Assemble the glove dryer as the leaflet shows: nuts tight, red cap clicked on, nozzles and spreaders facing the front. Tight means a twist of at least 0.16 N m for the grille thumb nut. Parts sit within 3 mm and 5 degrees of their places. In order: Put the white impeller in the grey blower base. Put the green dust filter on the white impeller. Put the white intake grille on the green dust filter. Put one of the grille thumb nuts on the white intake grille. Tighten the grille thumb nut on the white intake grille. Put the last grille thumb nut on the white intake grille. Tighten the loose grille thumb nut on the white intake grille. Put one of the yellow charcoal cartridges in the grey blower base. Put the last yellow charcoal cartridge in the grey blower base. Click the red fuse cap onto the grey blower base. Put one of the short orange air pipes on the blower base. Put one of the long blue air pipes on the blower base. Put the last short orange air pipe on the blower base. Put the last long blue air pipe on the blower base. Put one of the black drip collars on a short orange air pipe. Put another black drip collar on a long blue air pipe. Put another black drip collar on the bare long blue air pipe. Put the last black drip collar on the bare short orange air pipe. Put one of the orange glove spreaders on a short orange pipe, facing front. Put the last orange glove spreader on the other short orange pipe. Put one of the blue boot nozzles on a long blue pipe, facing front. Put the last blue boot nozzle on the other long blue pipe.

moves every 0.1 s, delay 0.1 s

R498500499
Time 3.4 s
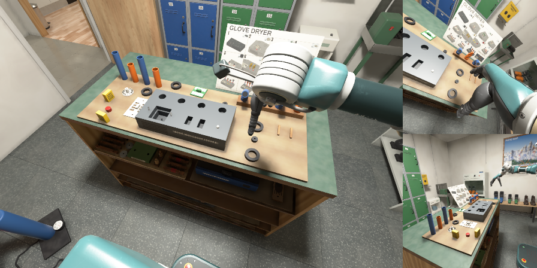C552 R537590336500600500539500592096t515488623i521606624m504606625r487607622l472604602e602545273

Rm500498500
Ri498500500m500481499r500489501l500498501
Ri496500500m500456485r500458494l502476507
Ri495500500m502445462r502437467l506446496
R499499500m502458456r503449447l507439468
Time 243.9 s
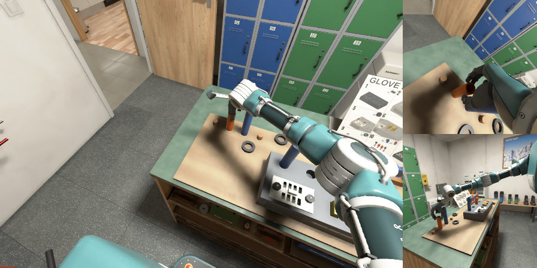C552 R531640384500600500514500599033t515522625i524570626m506571625r490540566l479539559e573579289

Ri500494500m500495500
R499500499t500505500i500494500m500495500
Rt500502500i499498500m500499500
Rt500507498i499497499m500498499r500500499
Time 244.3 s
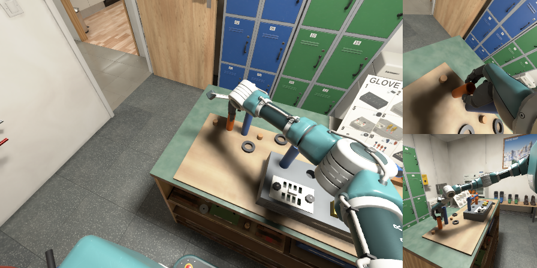C552 R531640385500600500514500599026t515525625i524565626m506566626r490540566l479539559e573579289

Rt501512497i499495498m500496498r500500497l500500497
Rt501515496i499493498m500494498
Rt501513497m500494498r500500497
R500500499t501514497i499492498m500493498r500500497l501501498
Rl501501498
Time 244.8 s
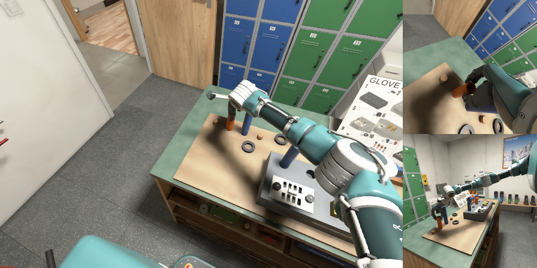C552 R531640384500600500514500599024t515526624i524565626m506566625r490540562l479539557e573580289

Rr500500497l501501498
Rr500501497l500500498
hold
Rr500501497l500500498
R499493499
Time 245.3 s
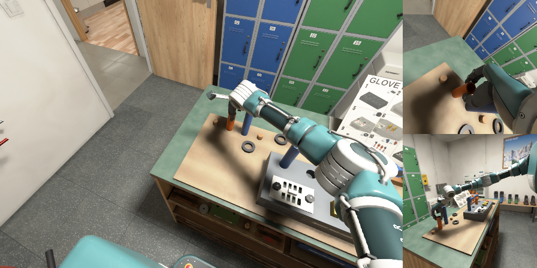C552 R531640384500600500514500599024t515526625i524565626m506566625r490541559l479540554e573580289

R499482499
R499469499r500501499l500501499e505483504
R498462499e505478505
R498459499
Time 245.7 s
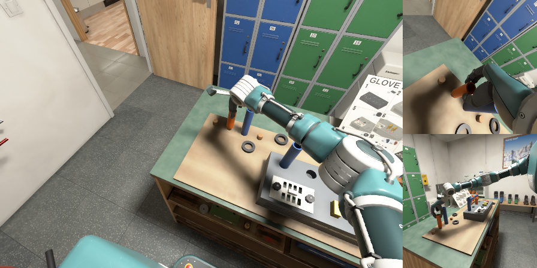C552 R531636384500600500514500599024t515526625i524565626m506566626r490541557l479540552e574576289

R498459499r499501499
R499459498
R500459497
R502459496
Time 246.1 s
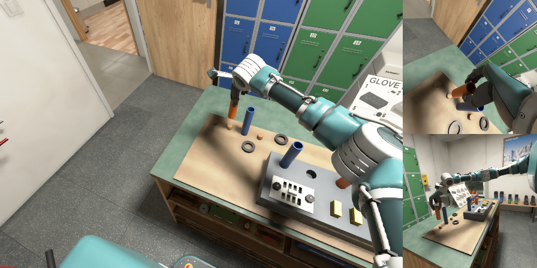C552 R531620384500600500514500599024t515526625i524565626m506566626r490542556l478541551e577568290

R503460494
R506461490501500500500e511480497
R509463487
R514464482502500499500
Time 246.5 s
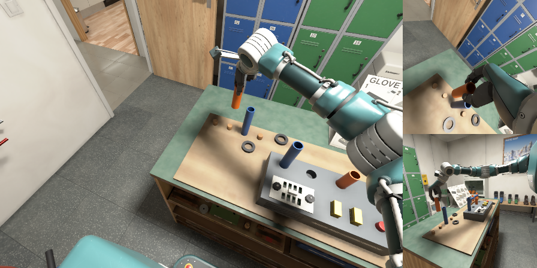C552 R533602382500600501514499599024t515526625i524565626m506566626r490542556l478541551e580561289

R518466476502500499500
R525470468503500499500
R532475460504500500500e541494467
R537483454504500500500e545495459
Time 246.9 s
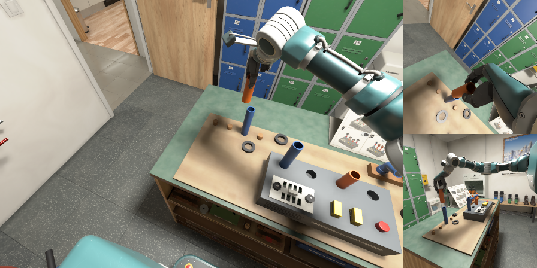C552 R539589375501600504514496599024t515526625i524565626m506566626r490542556l478541551e591555282

R540491451504500499500
R540498451504500499500
R540501451504500499500
R540504451504500499500
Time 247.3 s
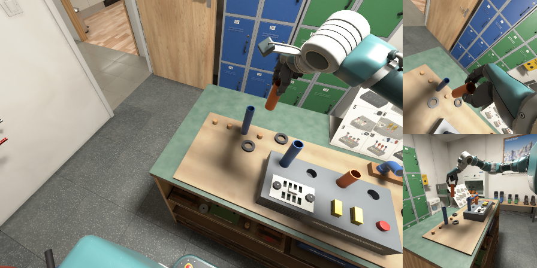C552 R557582355502599511514488598024t515526625i524565626m506566626r490542556l478541551e609554264

R540504451505500499500e530505432
R540505450505500499500
R540506450504500499500
R538514453504500499500
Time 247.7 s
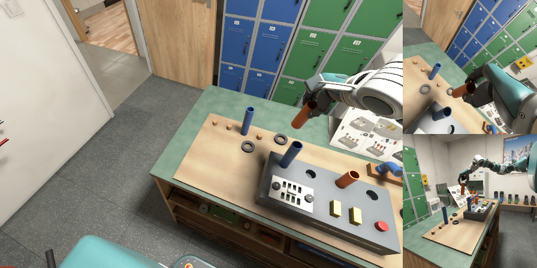C552 R574585336503598519514481597024t515526625i524565626m506566626r490542556l478541551e621558238

R535522457504500499500
R529535464503500499500
R521544474502500500500
R512550484
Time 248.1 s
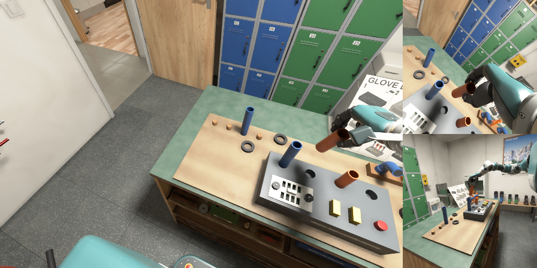C552 R589594319504597525514475596024t515526625i524565626m506566626r490542556l478541551e623559210

R506552492
R502547497
R499534499
R498520499
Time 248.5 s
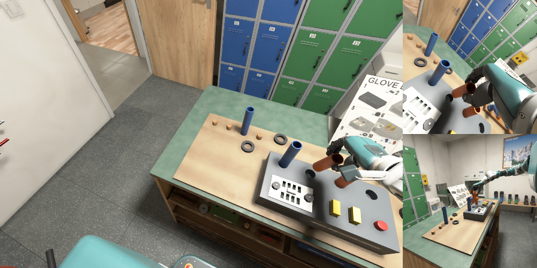C552 R593614315503597525514475596024t515526625i524565626m506566626r490542556l478541551e622562203

R498509499t502514496r500501500
R499503499
R499501500
hold
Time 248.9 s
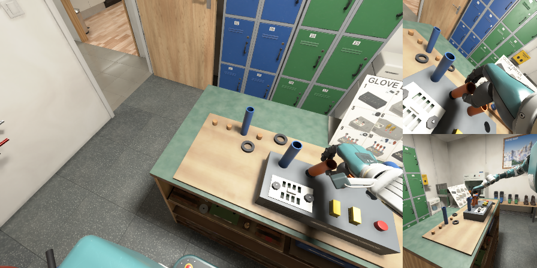C552 R593620315503597525514475596024t516526624i524565626m506566626r490543556l478541551e622564204

hold
hold
hold
R498499499501500499500
hold
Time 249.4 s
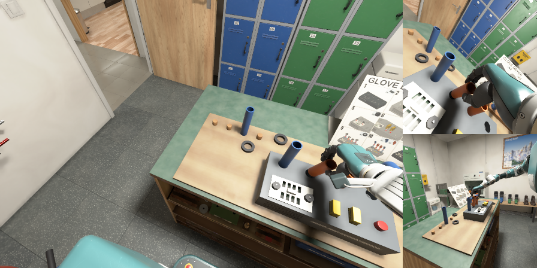C552 R593620315503597525514475596024t516526624i524565626m506566626r490543556l478541551e622564204

R498502500
R498504501
R497505501
R497505500
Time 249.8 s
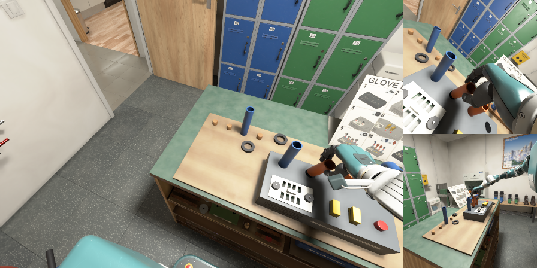C552 R593621315504597526514474596024t516526624i524565626m506566626r490543556l478541551e622565204

R498505499
R498503497
R498502496
R499502499497500500500
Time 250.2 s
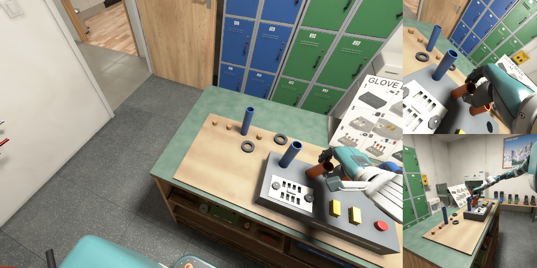C552 R593623315504597526514474596024t516526624i524565626m506566626r490543556l478541551e622566204

R499503503494500500500
R499503506493500501500e502499513
R499503506493500501500e502498513
R500501506493500501500
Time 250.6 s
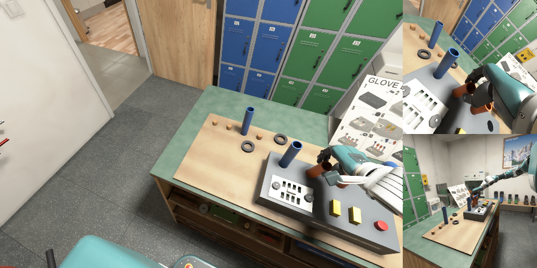C552 R593624316503598520514480597024t516526624i524565626m506566625r490543556l478541551e622566207

R499501505493500501500
R499501503495500501500
hold
hold
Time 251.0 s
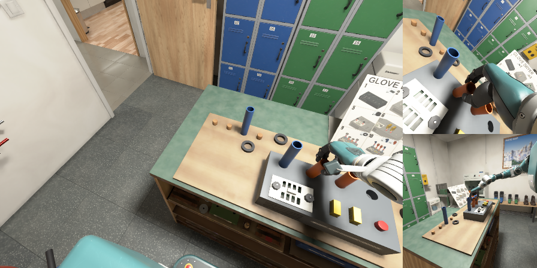C552 R593625317502599511514489598024t516526624i524565626m506566625r490543556l478541551e623565212

R500502503496500500500
R500505507493500501500
R499511509492500501500
R499513507494500501500
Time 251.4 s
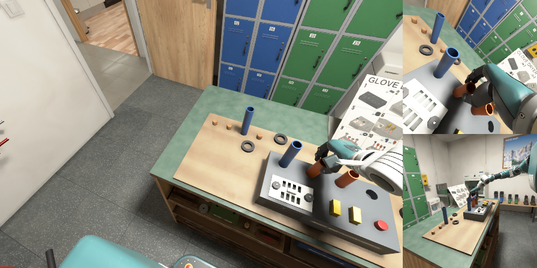C552 R593626319501600505514495599024t516526624i524565626m506566625r490543556l478541551e623566215

R499509503496500500500
hold
hold
R499498499501500500500
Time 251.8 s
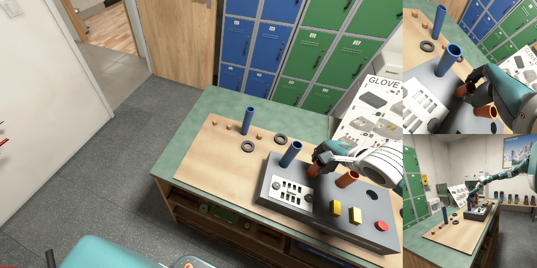C552 R593630320500600500514500599024t516526624i524565626m506566625r490543556l478541551e622567219

hold
hold
Rt500507499i499496499m500496499
R498499500t500501500i500499500m500499500
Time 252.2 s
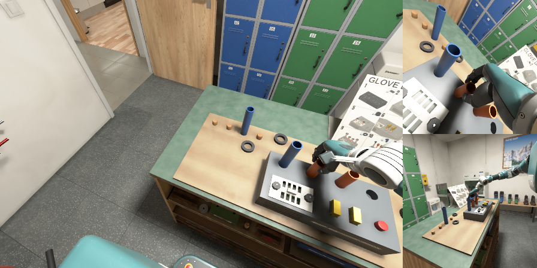C552 R594629320500600501514499599024t516526624i524565626m506566626r490543556l478541551e622567219

R498498500t500499500i500501500m500501500
Rt500499500i500502500m500502500
R498497499t500499500i500503500m500503500
R499496499t500498500i500503500m500503500
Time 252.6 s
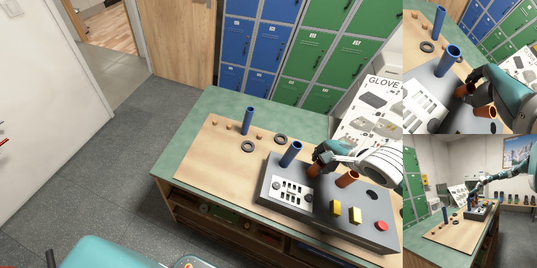C552 R593629320500600501514499599027t516524625i525566626m506567626r490543556l478541551e622567219

R499486499t500493500i500509500m500508500r500499502l500499502
R498476500t500494500r500500504l500499503
R498466500i499506500r500499504
R497463500r500497504l501498504
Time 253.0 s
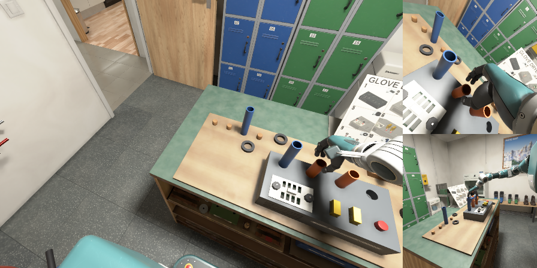C552 R593623320500600501514499599042t515518625i524575626m506575626r490543559l478541554e623566219

R496461503r500497504e502485502
R492463507500499500500r500498504l501499503e501487509
R485468516500497500500r500500502
R478475525499496500500r500500502l500500502
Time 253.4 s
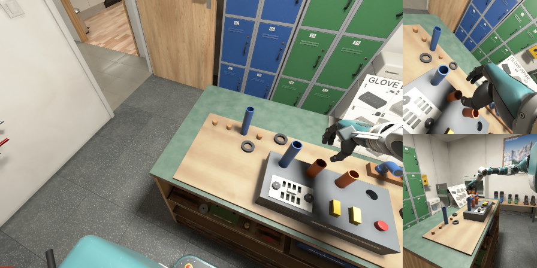C552 R592607322500600501513499599043t515518625i524576626m506576626r490539564l479539557e623561220

R470488536499495500500
R464500544500495500500r500500502
R461511547500494500500r500501501
R461514546500494500500e481508552
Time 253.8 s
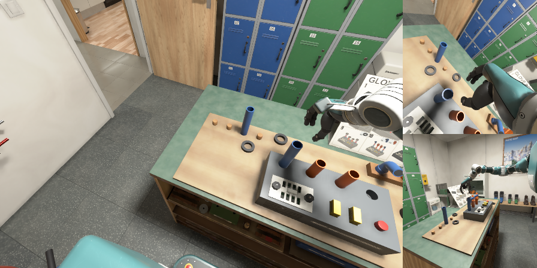C552 R580604338500600500506500600043t515517625i524576626m506576626r490540566l478539559e621561237

R461515545501494500500e478508549
R461515546501494500500e474509548
R461516546501494500500e470510547
R462515546501494499500e467509545
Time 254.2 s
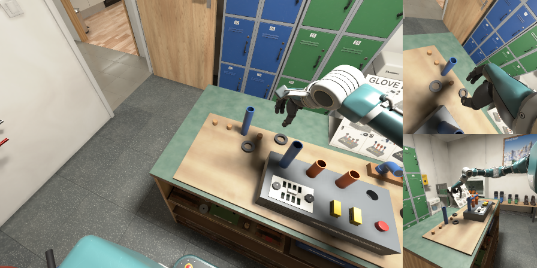C552 R564610356500600499497501600043t515517625i524576626m506576626r490540566l478539559e612565258

R463515545501495499500e465508541
R466514541501495500500e464507538
R474510531501496500500
R483506520501497500500
